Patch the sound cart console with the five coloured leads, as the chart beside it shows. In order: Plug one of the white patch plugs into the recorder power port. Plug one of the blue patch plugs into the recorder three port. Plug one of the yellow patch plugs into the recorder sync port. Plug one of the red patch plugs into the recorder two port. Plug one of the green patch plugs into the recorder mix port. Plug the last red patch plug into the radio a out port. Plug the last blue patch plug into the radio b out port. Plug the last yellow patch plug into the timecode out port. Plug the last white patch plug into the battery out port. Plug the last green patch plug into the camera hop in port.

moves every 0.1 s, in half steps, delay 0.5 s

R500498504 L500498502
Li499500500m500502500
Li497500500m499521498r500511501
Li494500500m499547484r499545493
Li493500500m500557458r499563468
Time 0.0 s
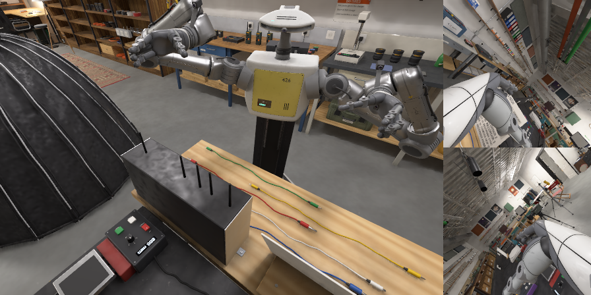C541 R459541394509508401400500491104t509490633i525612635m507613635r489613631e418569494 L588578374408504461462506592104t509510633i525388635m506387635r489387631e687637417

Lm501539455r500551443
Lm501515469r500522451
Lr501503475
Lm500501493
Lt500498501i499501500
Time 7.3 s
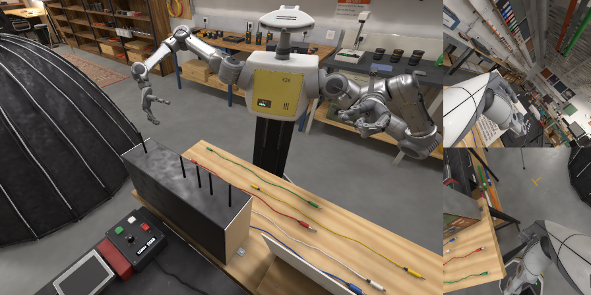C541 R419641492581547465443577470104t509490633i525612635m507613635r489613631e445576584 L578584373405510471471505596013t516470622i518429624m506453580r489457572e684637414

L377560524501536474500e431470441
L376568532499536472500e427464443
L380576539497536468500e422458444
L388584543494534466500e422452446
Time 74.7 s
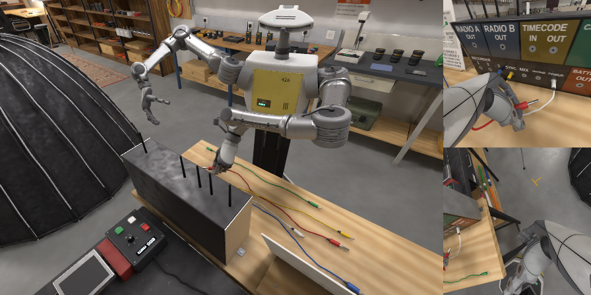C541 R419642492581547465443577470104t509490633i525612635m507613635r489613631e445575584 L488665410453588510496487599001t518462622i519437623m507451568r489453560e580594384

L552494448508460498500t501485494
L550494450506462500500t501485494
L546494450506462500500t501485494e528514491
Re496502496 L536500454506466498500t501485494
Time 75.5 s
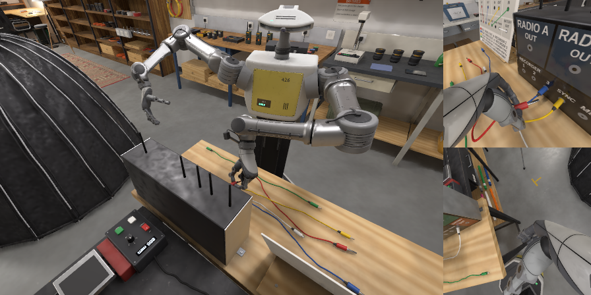C541 R418642492581547465443577470104t509490633i525612635m507613635r489613631e445575584 L509663388453588492445478580001t518462622i519437623m507451568r489453560e594596379

L487522479500490500500t501485494i502515493
L491514486500492500500t501485494
L496508492t501485494
L500504496t501485494
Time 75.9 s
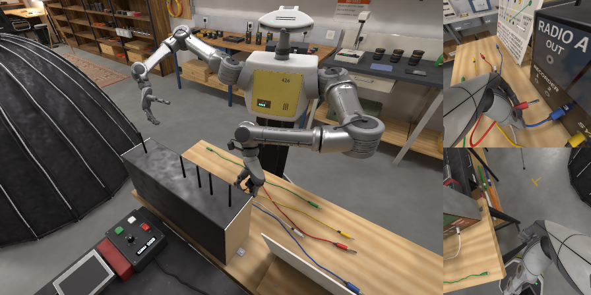C541 R419641492581547465443577470104t509490633i525612635m507613635r489613631e445576584 L512665379455588486430475566001t518462621i519437623m507451568r489453560e595600379

Lt501485494
Lt501485494
Lt501485494
Lt501485494
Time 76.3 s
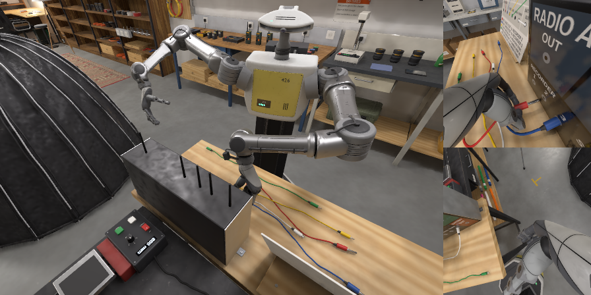C541 R418642492581547465443577470104t509490633i525612635m507613635r489613631e445576584 L510670374457589484425474561001t518462622i519437623m507451568r489453560e592602379

Lt501485494
Lt501485494
Lt501485494
L502498500500498502500t501485494
L500498500t501485494
L498498498498496502500t501485494
L496498498498496502500t501485494
L496498498498496502500t501485494
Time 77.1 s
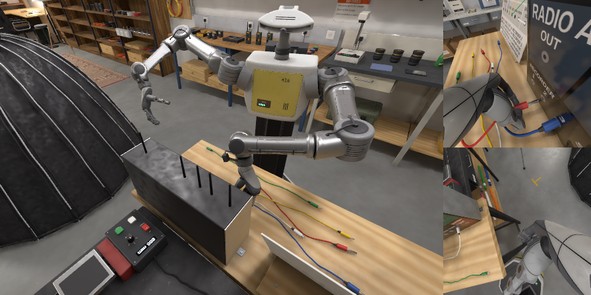C541 R418642492581547465443577470104t509490633i525612635m507613635r489613631e445576584 L510670374457589484425474561001t518462622i519437623m507451568r489453560e592602379

L496498496t501485494
L494498494t501485494
L494498492t501485494
L494498492t501485494
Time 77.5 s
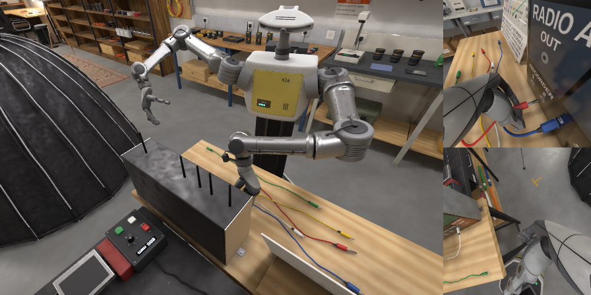C541 R419642492581547465443577470104t509490633i525612635m507613635r489613631e445576584 L509670373456588482424474560001t518462622i519437623m507451568r489453560e592603380

L496498492t501485494
L496498492t501485494
Lt501485494
Lt501485494
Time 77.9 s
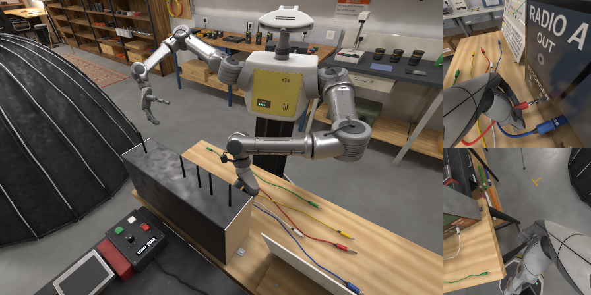C541 R419642492581547465443577470104t509490633i525612635m507613635r489613631e445576584 L507670372456588482424474559001t518462622i519437623m507451568r489453560e590603380

Lt501485494
L502498500t501485494
L500498500t501482493i504518491
L498498498t502478490i505522487
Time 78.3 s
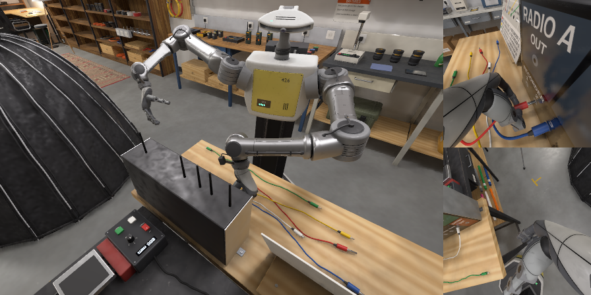C541 R419642492581547465443577470104t509490633i525612635m507613635r489613631e445576584 L506670370456588482424474559001t518462622i519437623m507451568r489453560e590603380

L498498494t502477490
L496498492t502476489i505523486
L493498488t502477490
L491498488t502477490
L490498490t502477490
L491498488t502477490
L489498483t502477490
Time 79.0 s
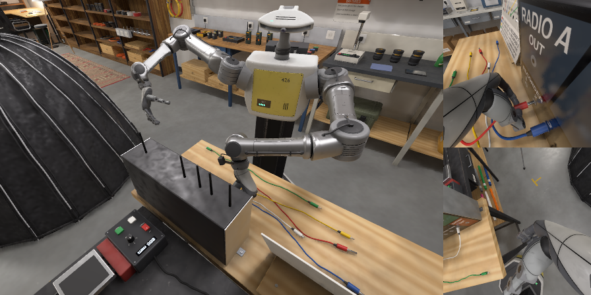C541 R419641492581547465443577470104t509490633i525612635m507613635r489613631e445576584 L506670370456588482424474559001t518462621i519438623m507451568r489453560e589603380

L487498479t502477490
L487498481t502477490
Lt502477490
Lt502477490
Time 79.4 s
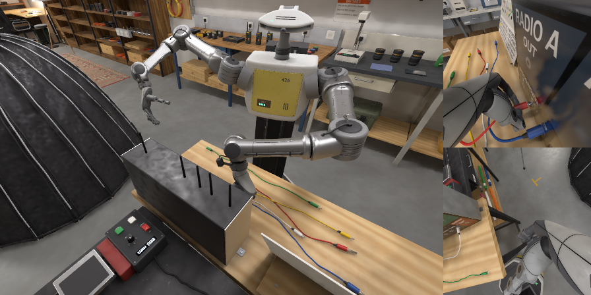C541 R419641492581547465443577470104t509490633i525612635m507613635r489613631e445576584 L504670368456588482423474559001t518462621i519438623m507451568r489453560e588603381

L494498492t502477490
Lt502477490
Lt502477490
L498498496t502477490
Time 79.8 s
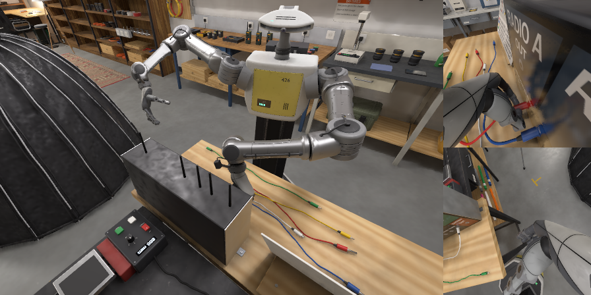C541 R419641492581547465443577470104t509490633i525612635m507613635r489613631e445576584 L503670366456588482423474559001t518462621i519438623m507451568r489453560e587603381

L500498498t502477490
L502498502t502477490
L504496504t502477490
L504498504t502477490
Lt502477490
Lt502477490
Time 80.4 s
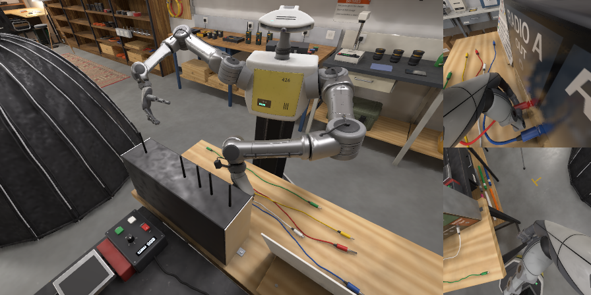C541 R419641492581547465443577470104t509490633i525612635m507613635r489613631e445576584 L503670366456588482424474559001t518462621i519438623m507451568r489453560e587603381

Lt503477490
Lt502482493i504518490
Lt500494498i501506497
L502496502t500501500i500500501
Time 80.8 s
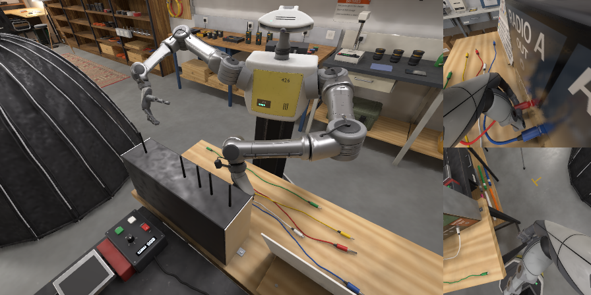C541 R418642492581547465443577470104t509490633i525612635m507613635r489613631e445576584 L503670366456588482424474559001t518462621i519438623m507451568r489453560e588603381

Li500499500
hold
L502496502t500500499i500500499
L504494502t500503499i500498499
L508488504t499507500i499493499m500501504r500501503
L512482507t499506501i499493499m500501506r500501506
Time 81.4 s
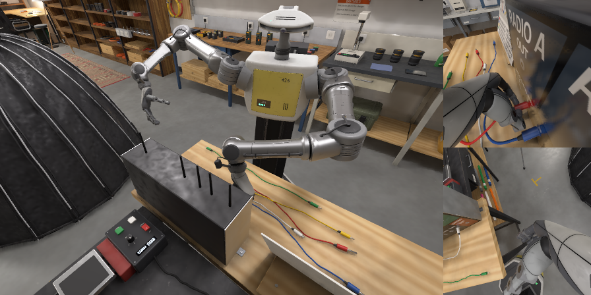C541 R419642492581547465443577470104t509490633i525612635m507613635r489613631e445576584 L503670366456588482424474559003t517463622i519436624m507451568r489453560e588603381

L515474513498502500500t499503501i499496500m500500506r500501506
L515468521498506500500m500500507r500501505
L510468535498514500500m500500506r500502504
L504474550496522500500m500501504r500502504
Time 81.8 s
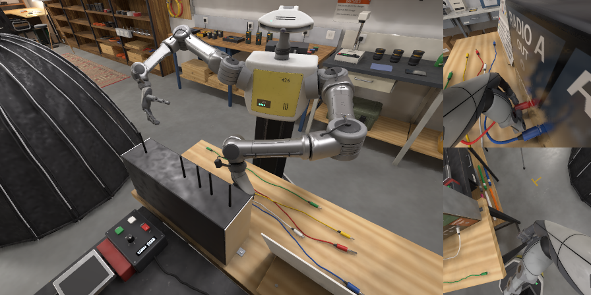C541 R418642492581547465443577470104t509490633i525612635m507613635r489613631e445576584 L503669367456588482424474559008t517467621i518432623m507452569r489454561e588602380

L495482564494530498500
L489488570494534498500m500500501
L485492571494536498500
L485492573494538500500
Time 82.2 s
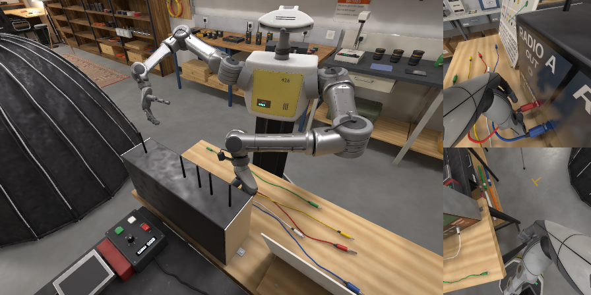C541 R419642492581547465443577470104t509490633i525612635m507613635r489613631e445576584 L506663371455588483427475563013t516470622i518428623m507452578r489456569e591598380

L485492573494538500500
L487492573494538500500
L487492573494536498500
L485492573494536498500
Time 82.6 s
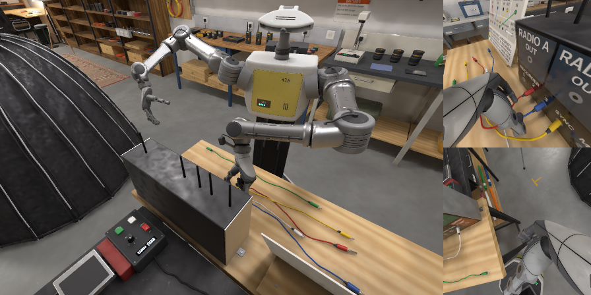C541 R418642492581547465443577470104t509490633i525612635m507613635r489613631e445576584 L503661385453587489443479579013t516470622i518428623m507453580r489457571e589595380

L483492573494538500500
L485492573494538500500
L485490573494538500500
L485492573494536500500
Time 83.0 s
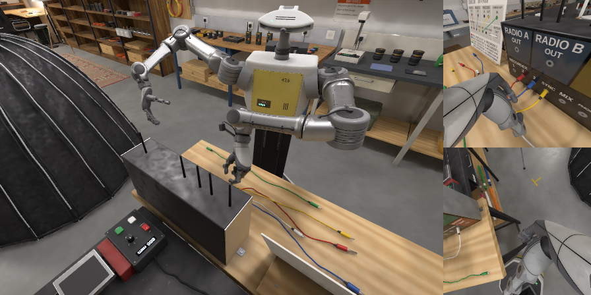C541 R419641492581547465443577470104t509490633i525612635m507613635r489613631e445576584 L500659400452588498466483592013t516470622i518428623m507453580r489457571e585592382

L485496573494536500500
L485502573494538500500
L485510571494538498500
L485516569494536498500
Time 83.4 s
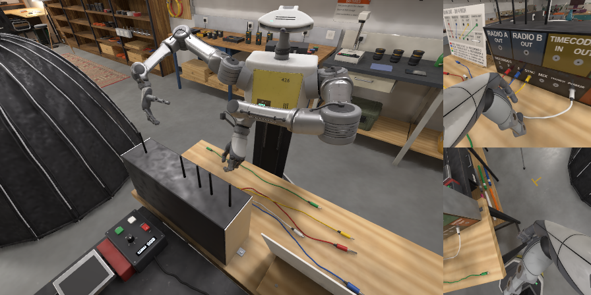C541 R419642492581547465443577470104t509490633i525612635m507613635r489613631e445576584 L496658416453588507492488599013t516470622i518428623m507453580r489457571e579589384

L485518569494536500500
L485520569494538500500
L485520569494538500500
L485522569494536500500
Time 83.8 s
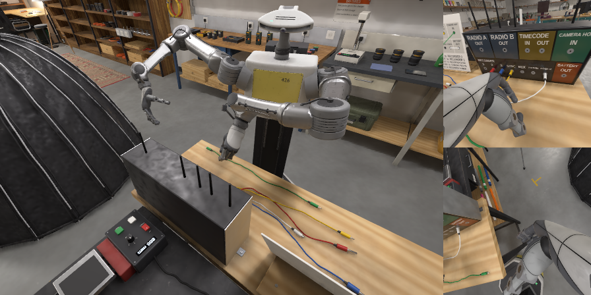C541 R418642492581547465443577470104t509490633i525612635m507613635r489613631e445576584 L492659431457589514518493598013t516470622i518428623m507453580r489457571e572588387

L487520563496532500500
L490516554496528500500
L494510538498520500500
L497504522498512500500
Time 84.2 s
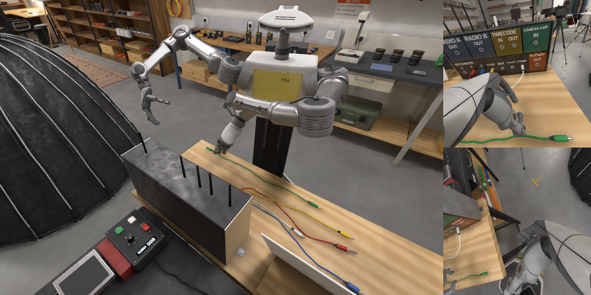C541 R418642492581547465443577470104t509490633i525612635m507613635r489613631e445576584 L489663445462590521543497590013t516470622i518428623m507453580r489457571e565589392

L499500512500506502500
L502500506
L502500502
L502498500500500500500
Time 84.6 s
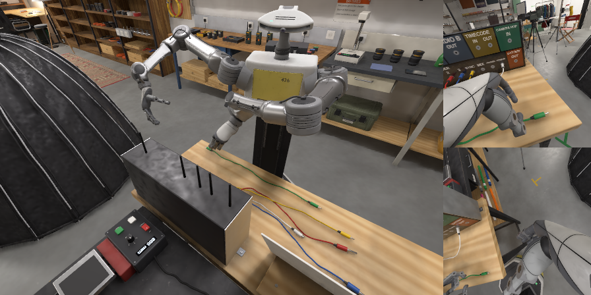C541 R418642492581547465443577470104t509490633i525612635m507613635r489613631e445576584 L486667456468591525560500580013t516470622i518428623m507453580r489457571e559590395

L502498500
hold
L502500502
L498504504
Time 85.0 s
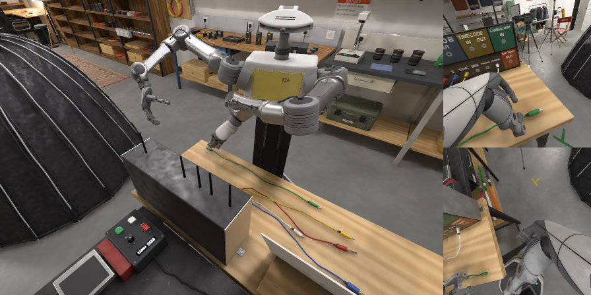C541 R419642492581547465443577470104t509490633i525612635m507613635r489613631e445576584 L486668458468591525562500579013t516470622i518428623m507453580r489457571e558591396

L494510508500502500500
L485520513
L479530517500504500500
L479534517
L483536513
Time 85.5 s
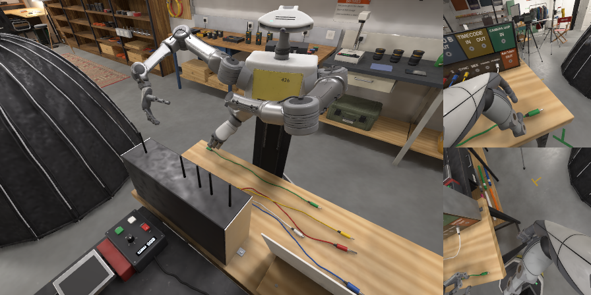C541 R419641492581547465443577470104t509490633i525612635m507613635r489613631e445576584 L485668458468591525562500579013t516470622i518428623m507453580r489457571e558591396

L492532510
L496526506
L500518504
L502512502
